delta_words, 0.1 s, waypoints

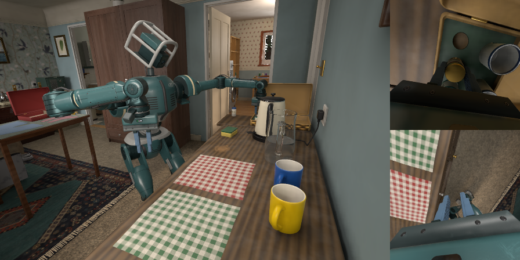R -186 281 645, 1 100 -1, -99 1 -10, 25. L 431 363 1339, 5 99 12, 91 1 -42, 41. Base. Camera 413, -1 32 95, 100 4 0

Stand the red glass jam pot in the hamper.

R right 0 tipaway 0 L up 1 tipaway 0 open 10 B500500500
